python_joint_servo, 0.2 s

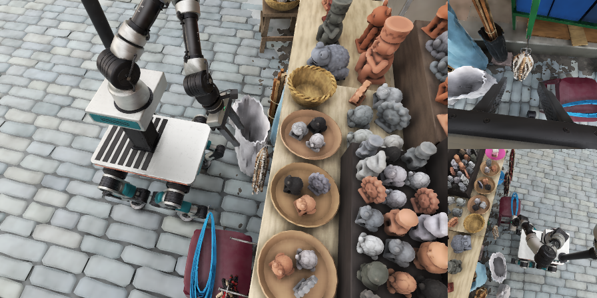R joints -56 47 -80 137 -82 -49 -91, 464 -59 831, 47 0 -88, 0 -100 0, 70. Torso joints 92. Camera 574 -600 1669, -15 48 -86, 97 24 -4
arm.servo_j([-0.979, 0.819, -1.397, 2.395, -1.434, -0.849, -1.581])
arm.gripper.move(0.070)
torso.move(0.092)

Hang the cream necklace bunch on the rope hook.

arm.servo_j([-0.982, 0.816, -1.402, 2.394, -1.450, -0.848, -1.570])
